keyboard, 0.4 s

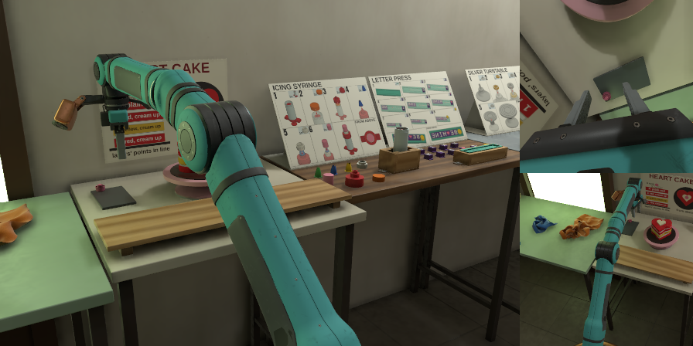R -387 338 1260, 0 100 0, 32 0 -95, 57. Camera 460, 0 30 95, 100 1 0

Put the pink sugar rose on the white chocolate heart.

> a47 f40 s5 q6
